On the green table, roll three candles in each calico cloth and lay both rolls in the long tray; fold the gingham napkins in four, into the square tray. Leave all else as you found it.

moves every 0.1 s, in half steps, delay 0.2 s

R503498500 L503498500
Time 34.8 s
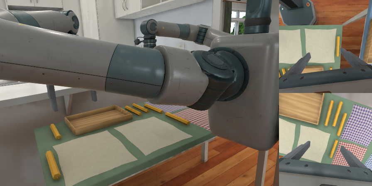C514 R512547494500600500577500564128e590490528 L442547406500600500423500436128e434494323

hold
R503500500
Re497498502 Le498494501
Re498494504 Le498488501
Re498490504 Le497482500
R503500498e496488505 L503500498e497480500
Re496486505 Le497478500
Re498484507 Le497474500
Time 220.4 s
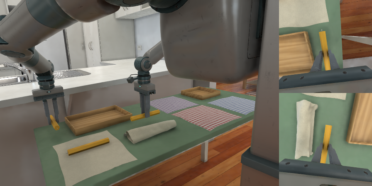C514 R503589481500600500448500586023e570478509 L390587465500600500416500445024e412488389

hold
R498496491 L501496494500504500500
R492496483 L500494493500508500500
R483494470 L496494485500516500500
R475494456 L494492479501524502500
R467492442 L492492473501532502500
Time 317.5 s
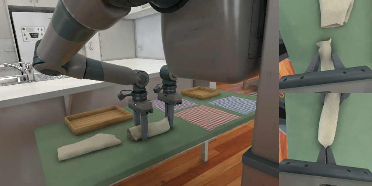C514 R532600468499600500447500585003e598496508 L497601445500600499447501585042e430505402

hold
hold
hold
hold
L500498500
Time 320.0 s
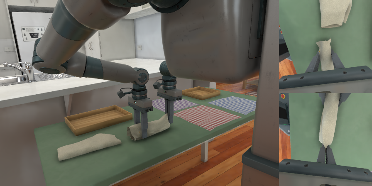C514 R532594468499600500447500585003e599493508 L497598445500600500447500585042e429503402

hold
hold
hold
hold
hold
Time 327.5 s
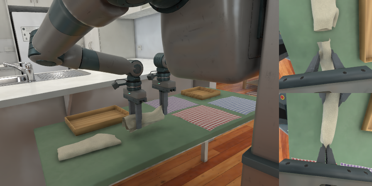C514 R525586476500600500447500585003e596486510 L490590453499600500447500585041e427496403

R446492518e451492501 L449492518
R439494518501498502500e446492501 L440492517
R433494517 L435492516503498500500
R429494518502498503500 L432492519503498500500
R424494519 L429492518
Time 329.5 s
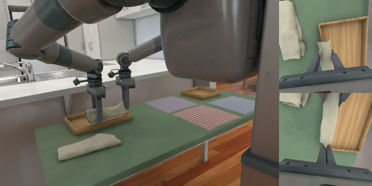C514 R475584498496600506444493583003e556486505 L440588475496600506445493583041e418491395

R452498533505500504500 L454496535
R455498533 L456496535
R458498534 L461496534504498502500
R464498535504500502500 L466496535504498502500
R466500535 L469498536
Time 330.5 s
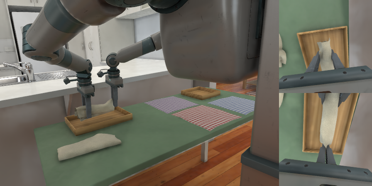C514 R458585514494599510445488583003e543489499 L424589490493599510445488582042e426493403

R482512529502500503500 L483508530
R486512521 L488510524
R491514514 L492510516503500500500
R494516509 L496510511
R495518506 L496510505
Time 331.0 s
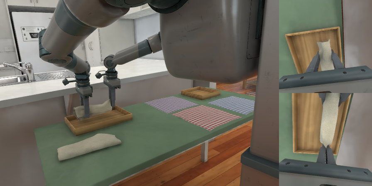C514 R454588521493599511445487582003e538492495 L420592497493599511445487582041e434497409

R495518504e477514482 L498512504
R497520502 L500512503
R498518501 L500512503
R498518501 L501510502
R500516500 L501508502
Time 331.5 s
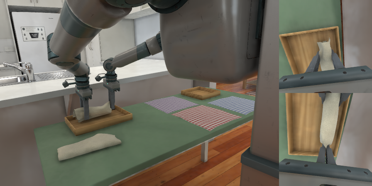C514 R453592522493599511445487582003e536494493 L419595498492599511445486582042e438499411

R500512500 L502506499
R500508497
R500504497 L502500496
hold
hold
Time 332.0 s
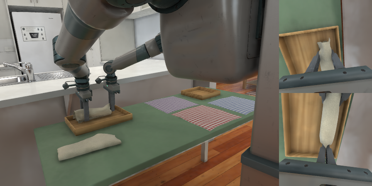C514 R453595523493599511445486582003e534496492 L418597499493599511445486583042e441501412

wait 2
R500500497 L505498496
R500502500 L505500496501498502500
R500504500 L505502496
R500504500501500502500 L503504498
hold
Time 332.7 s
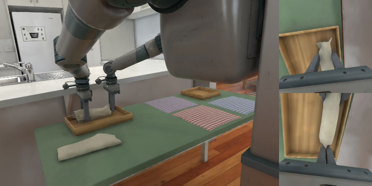C514 R453595523493599511445487582003e534497492 L418597499492599512445486582041e442501413

hold
R502502499
hold
hold
hold
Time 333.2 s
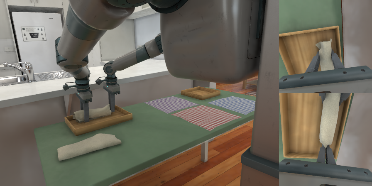C514 R453596523492599512445486582003e534497491 L418598499492599512445486582041e443502413

R500500497
hold
hold
hold
R500500497502500499510 L506496498
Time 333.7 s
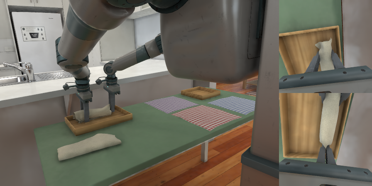C514 R453596523492599512445486582004e534497491 L418598499492599512445486582042e443502413

R500500497502500499506
R500500497500500500507
R502498499500500500500
R502496499500500500511 L502496496502498499510
hold
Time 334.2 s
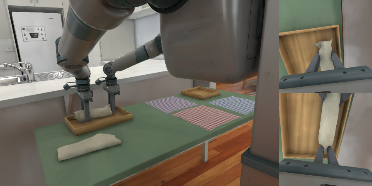C514 R453597523492599512445486582016e534497491 L419598500492599512445486582042e443502413

R502498496500500500507 L504496495502498499509
L502498493500500500500
R502498496500500500504 L502498493500500500506
hold
R502490499 L504490492
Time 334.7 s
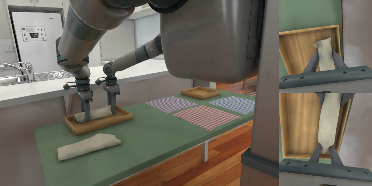C514 R453597523493599512445486582036e534498491 L419598500492599512444486582058e443502414

R503476498 L504476492
R504456495500500500503 L503452490
R504436492 L504430489
R506426491 L508420487e451450481
R506432488 L508424487e460452483
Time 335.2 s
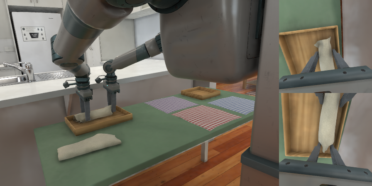C514 R453593523493599512445486582039e535496492 L419594499492599512444486582058e440500412

R508448484 L507442482e469462488
R508470477 L506466475
R504486462e500488503 L507484462499502498497
R501496444499500498500 L504494445498502497500
R498498424496502498496 L502496429496502498494
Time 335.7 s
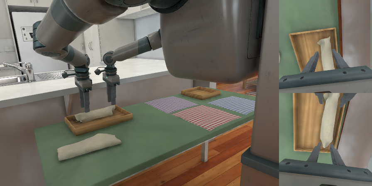C514 R454582520492599512445486582039e539489497 L420582496492599512444486582058e429490407

R495498406495502496500 L500498413495502496500
R494498392495502496497 L499498398495502496494
R492498382494502495500 L497500390494502495500
R490500373494502495496e467502480 L496500381494502495493
R488500367492502496500e459504475 L495500376491502494500e442488416
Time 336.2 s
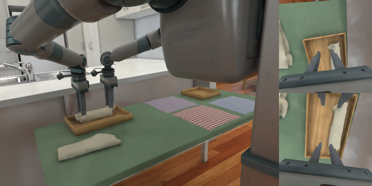C514 R453582501495599509446489583032e537487496 L420582479494599509445489583043e414487392

R487500365492502496497 L494500375491504494494e445488413
R486500368492504496500 L495498376491504494500e451488414
R487500372494504495500 L494498382492504493495e455492413
R489500381494502495500 L495498389494502495500e462492419
R491500392495502496496 L495500399494502495496
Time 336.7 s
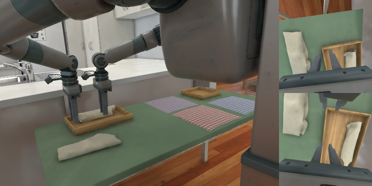C514 R449582474498600504447495585025e529488491 L418582454497600505447494585025e402485373

R492500406493502498500 L497500412493502498500
R494500422 L499500428493502498500
R497500445496502498500 L501498447
R498498464 L502498466
R500498480 L501498482
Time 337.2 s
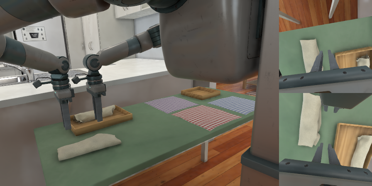C514 R447583456500600501448499586021e524489486 L417582438499600502448498585021e397484361

L501498492499500498500
hold
hold
hold
hold
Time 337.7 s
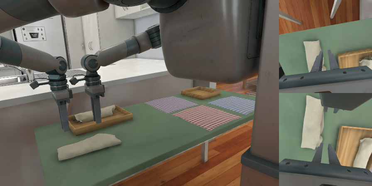C514 R447583453500600501449500586021e522490484 L417582434500600501448500585021e396483358

hold
R504498502 L504498502
hold
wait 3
R510512493500500500489 L508512494500500500489
R516528485498500501479 L513530488498500501479
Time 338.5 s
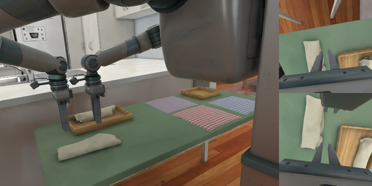C514 R447583453500600501449500586021e522490485 L417582435500600501448500585021e396483358

R522548479 L517550480
R522558476 L520560477
R522558479e502536489 L517560480501502502500
R515550484e499530488 L515552484
R510542487e500524490 L510542490
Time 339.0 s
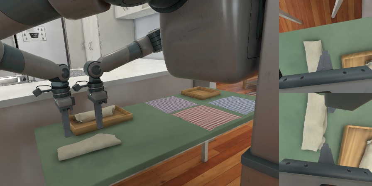C514 R450591450500600500449500586000e523495484 L420591432500600500448500585000e397487358

R507534492 L508532494500500500500
R505524494 L506524495
R504516495 L505516496
R503510498 L504510499
R503506498
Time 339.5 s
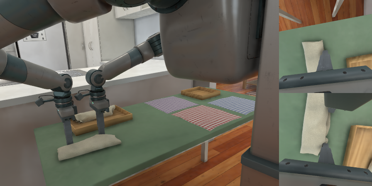C514 R452599448500600500449500586000e523500482 L421599430500600500448500586000e398493357

hold
L502500499
hold
hold
hold
hold
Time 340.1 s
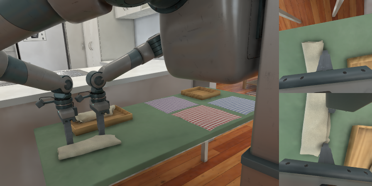C514 R452600448500600500449500586000e523501482 L421600430500600500448500586000e398494358

R503500500 L503500500
R503502500 L503502500
R503506500
R503506500
R503508500 L502500499
R501506502 L503502500
R498506507 L499502506
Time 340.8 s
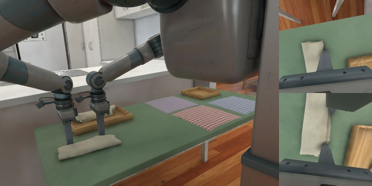C514 R452600448500600500449500586000e523501482 L421600430500600500448500586000e398494358

R494504512 L497504510
R493504518 L494504515
R493504520 L492504516
R491504522 L490502517
R490504523 L490502517
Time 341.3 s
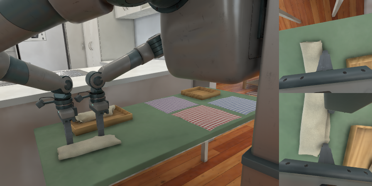C514 R450600449500600500449500586000e523501481 L421600431500600500448500586000e399494359

R490506523 L490502517
R490506523 L490502517
R491504522 L490502517
R493504520 L492502516
R496504515 L494502512
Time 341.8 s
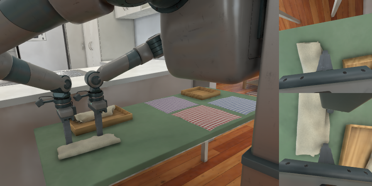C514 R448600454500600500449500586000e522501481 L418600435500600500449500586000e400495362

hold
hold
R502504503
hold
hold
R503496500 L502494499
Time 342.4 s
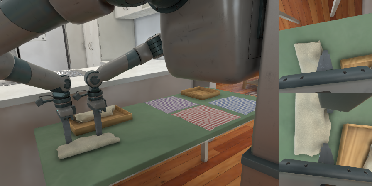C514 R447600455500600500449500586000e522501481 L417600437500600500448500586000e400495363

R503484498500500500510 L500482497501500502510
R504472492501500502509 L499470496501500502509
R505460484501500502530 L500458493501500502529
R516458471 L509456478
R523462458500500500540 L519460466500500500540
R533470448500500500537 L532470449500500500537
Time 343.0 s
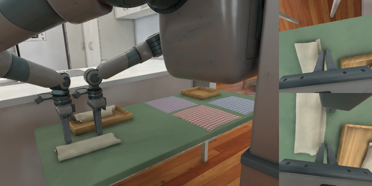C514 R447596454499600500449500586038e522498482 L417596436499600501448499586037e398492360

R539478441500500500531e502488506 L539478441500500500534
R539490441 L539490439
R537502442499500498510 L537502442499500498509
R531514452 L531514452e496506478
R525522464 L525522464
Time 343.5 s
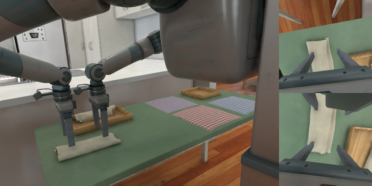C514 R453592444499600501449499586096e523496484 L422591427499600501448499586097e396490353

R516526478 L515526476
R509530488 L510530487
R504530495 L505532494
R503530498500500500497 L503530498
R503524500 L502524499
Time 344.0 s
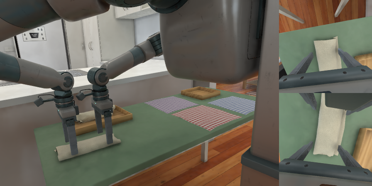C514 R457597437500600500449500586106e523501482 L427597419500600500448500586106e396493349

R503516500 L503516500
R503508500
hold
hold
R503504500500500500477 L502502499498500501474
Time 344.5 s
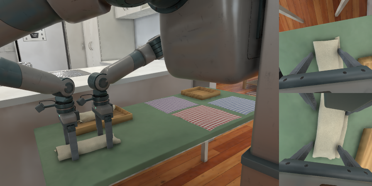C514 R457601437500600500449500586103e523503481 L427601419500600501448499586106e396495350

hold
hold
R505502496497498500497
hold
hold
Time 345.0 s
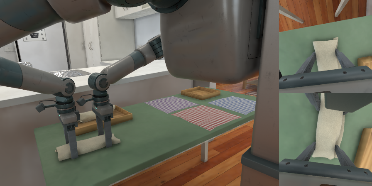C514 R457601437499600501449499586078e523503481 L426601419499600501448499586080e396495350

R504502499499500498500
R504502499499500498490 L502502499499502498490
R504502499499500498490 L502502499499502498490
R503502498499500498490 L503502498499500498490
R503502498499500498490 L503502498499500498490
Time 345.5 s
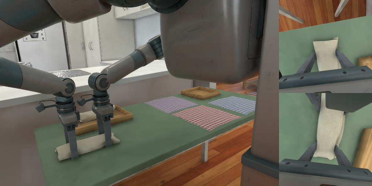C514 R457601437499600501448499586070e523503481 L426601419499600501449499586072e396495350

R503504500497500500490 L502502499497500500490
R503504500498500501490 L503502498497500500490
R504504499498500501490 L503502498498500501490
R504504499499500498490 L503502498500500500490
R505502496498500497490 L502502499499500498490
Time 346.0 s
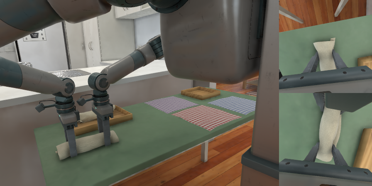C514 R457601438499600501448499586044e523503481 L426600419499600501449499586044e396495350

R505502496499500498490 L502502499499500498490
R503504498499500498490 L502502499499500498490
R503504498499500498490 L502502499499500498490
R503504498499498498490 L503502498499500498490
hold
hold
